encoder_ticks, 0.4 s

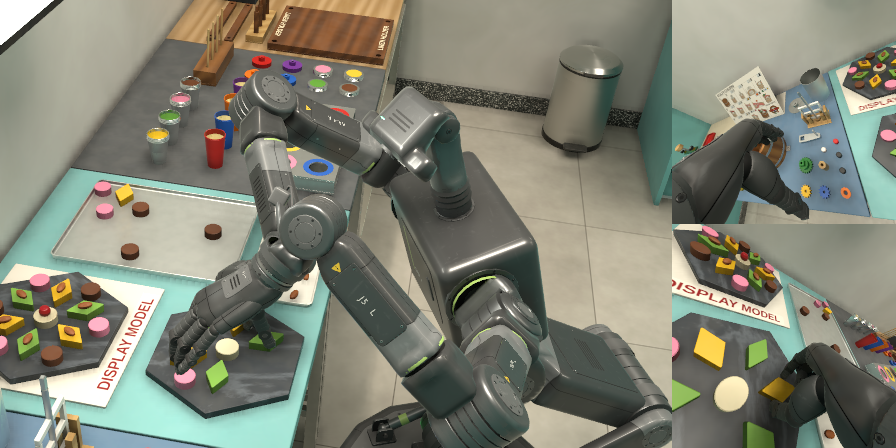R joints 139 8 -111 111 -85 98 -30, 470 -46 36, -1 0 -100, 57 -82 0, 22, tips 14 20 124, 15 70 125, 6 44 68, -10 41 61, -21 40 55. L joints 146 54 -83 92 90 -97 39, 546 289 299, 0 0 -100, -100 0 0, 96, tips 15 12 123, 21 -106 124, 4 -106 125, -13 -107 122, -28 -104 102. Torso joints 94. Base. Camera 687 1130 1139, -25 -76 -60, -96 26 7
3627,2142,788,3308,1086,3164,1702,22,14,20,124,15,70,125,6,44,68,-10,41,61,-21,40,55,3706,2657,1108,3100,3077,939,2491,96,15,12,123,21,-106,124,4,-106,125,-13,-107,122,-28,-104,102,94,0,0,2048

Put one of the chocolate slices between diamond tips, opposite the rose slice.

3677,2283,795,3405,1055,3169,1603,33,15,14,124,15,79,125,6,43,73,-10,40,64,-21,40,57,3706,2656,1107,3099,3077,939,2492,96,15,12,123,21,-106,124,4,-106,125,-13,-107,122,-28,-104,102,94,0,0,2048
